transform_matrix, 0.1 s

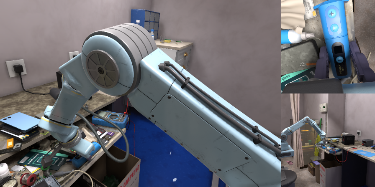R 646 -63 23, 0 -35 -94, -100 0 0, 33. Base. Camera 260 258 481, 40 -82 -40, -88 -46 6
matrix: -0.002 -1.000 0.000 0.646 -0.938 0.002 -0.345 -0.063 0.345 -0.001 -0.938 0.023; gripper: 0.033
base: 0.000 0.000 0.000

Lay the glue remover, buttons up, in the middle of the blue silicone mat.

matrix: -0.002 -1.000 0.000 0.646 -0.938 0.002 -0.345 -0.059 0.345 -0.001 -0.938 0.034; gripper: 0.023
